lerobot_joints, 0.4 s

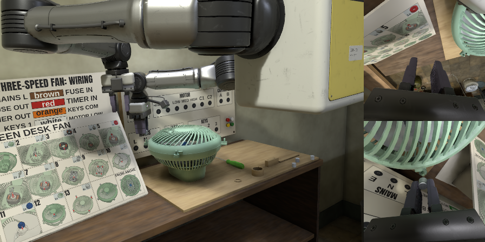R joints 71 -4 -73 46 63 -90 7, 634 42 185, 0 0 -100, -65 76 0, 14. L joints 95 36 -100 98 93 -82 27, 542 163 294, 0 0 -100, -56 -83 0, 28. Torso joints 431. Base. Camera -314 591 431, 77 -60 -20, -62 -78 -6
{"right_j1.pos": 70.7, "right_j2.pos": -4.0, "right_j3.pos": -72.6, "right_j4.pos": 46.3, "right_j5.pos": 63.3, "right_j6.pos": -89.7, "right_j7.pos": 6.6, "right_grip.pos": 15, "left_j1.pos": 94.8, "left_j2.pos": 36.3, "left_j3.pos": -100.3, "left_j4.pos": 98.3, "left_j5.pos": 92.6, "left_j6.pos": -82.0, "left_j7.pos": 27.5, "left_grip.pos": 30, "t1.pos": 430.6, "forward.pos": 0.0, "left.pos": 0.0, "turn_left.pos": 0.0}

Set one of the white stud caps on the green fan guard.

{"right_j1.pos": 70.3, "right_j2.pos": -4.3, "right_j3.pos": -72.8, "right_j4.pos": 45.4, "right_j5.pos": 63.1, "right_j6.pos": -89.0, "right_j7.pos": 5.2, "right_grip.pos": 10, "left_j1.pos": 94.8, "left_j2.pos": 36.3, "left_j3.pos": -100.3, "left_j4.pos": 98.3, "left_j5.pos": 92.6, "left_j6.pos": -82.0, "left_j7.pos": 27.5, "left_grip.pos": 30, "t1.pos": 430.5, "forward.pos": 0.0, "left.pos": 0.0, "turn_left.pos": 0.0}
